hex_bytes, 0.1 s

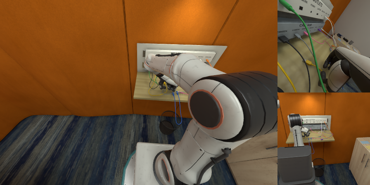R 222 521 509, 5 100 5, 100 -5 5, 4, tips 24 48 155, 25 85 157, 9 62 105, -14 59 90, -30 55 82. Base. Camera 1418, 0 74 67, 100 0 0

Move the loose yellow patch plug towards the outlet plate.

8888007ED80F7FC843F9080180C7FD8008008008008008008017FD815800800800800800800
